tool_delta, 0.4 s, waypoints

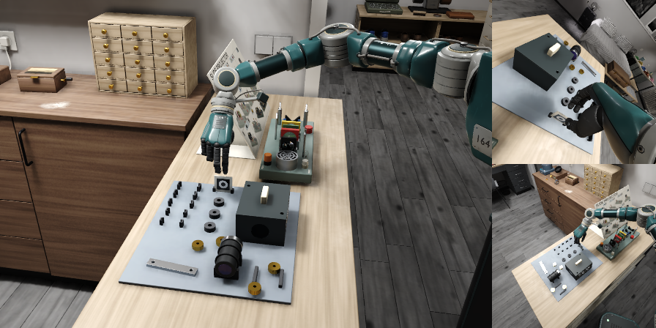R -48 607 1068, -2 100 -1, -15 -1 -99, 18, tips 15 30 124, 24 63 125, 6 63 125, -10 40 66, -22 39 60. Base. Camera 695, 1 49 87, 100 -2 0

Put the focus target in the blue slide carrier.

R502498530500500499500t500500500i500500500m500500500r501500500l500499500 B500500500
